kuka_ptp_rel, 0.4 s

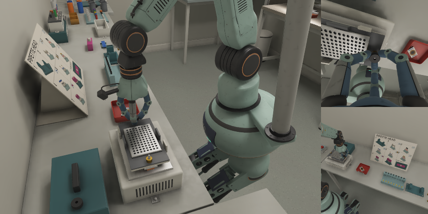R joints -21 3 121 -6 46 121, 335 131 129, 1 0 -100, -10 -99 0, 20, tips 0 -17 146, 16 9 146, -16 9 146. Torso joints 192. Base. Camera 343 715 587, -12 -80 -59, -99 15 0

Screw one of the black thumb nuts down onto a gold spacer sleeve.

PTP_REL {A1 -0.18, A2 -0.04, A3 -0.10, A4 -0.28, A5 0.38, A6 38.74}
GRIP(5.2)
SET_thumb({thumb_x 0.0, thumb_y 1.9, thumb_z -1.9})
SET_index({index_x -3.0, index_y -2.0, index_z -2.0})
SET_middle({middle_x 3.0, middle_y -1.4, middle_z -2.1})
